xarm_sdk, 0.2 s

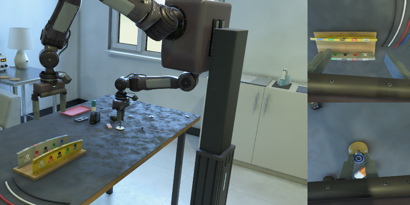R 494 -108 55, -1 0 -100, -18 98 0, 21. L 404 436 254, 0 0 -100, 0 100 0, 110. Base. Camera -527 1183 667, 51 -81 -29, -83 -55 7
right.set_servo_cartesian([494.4, -107.6, 55.3, -180.0, -0.3, -169.6])
right.set_gripper_position(162)
left.set_servo_cartesian([403.8, 436.4, 254.1, -179.9, -0.1, -180.0])
left.set_gripper_position(850)
base.move(0.0, 0.0, 0.0)

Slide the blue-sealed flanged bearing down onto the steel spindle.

right.set_servo_cartesian([494.6, -107.8, 50.6, -180.0, -0.3, -169.6])
right.set_gripper_position(0)
left.set_servo_cartesian([403.6, 436.6, 254.2, -179.9, -0.1, -180.0])
base.move(0.0, 0.1, 0.0)
